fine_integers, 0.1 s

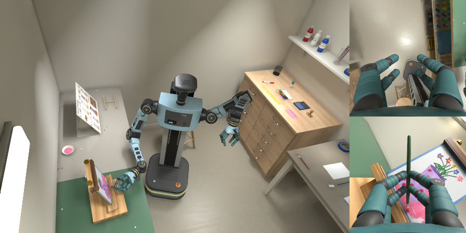R 627 -311 184, 86 -51 7, -32 -42 85, 1, tips 18 -7 131, 19 10 131, -19 9 130, -19 -8 130. L 340 338 455, 31 -1 -95, 26 -96 9, 36, tips 19 26 131, 19 -26 131, -19 -26 131, -19 26 131. Base. Camera 1331 -36 1589, -71 1 -70, -11 99 12
62740,-31134,18354,15939,3832,12563,69,1848,-691,13110,1857,999,13059,-1857,937,13034,-1857,-812,13020,33999,33766,45472,30285,4157,4769,3556,1868,2607,13082,1857,-2568,13052,-1857,-2568,13147,-1857,2558,13128,0,0,0

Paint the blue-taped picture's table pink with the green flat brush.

60719,-32366,18387,15919,3848,12570,0,1893,1788,11658,1857,-3000,9855,-1857,-2891,10102,-1857,2840,10139,34006,33754,45479,30300,4158,4763,3627,1867,2631,13071,1857,-2680,13052,-1857,-2563,13151,-1857,2558,13133,-5,3,0
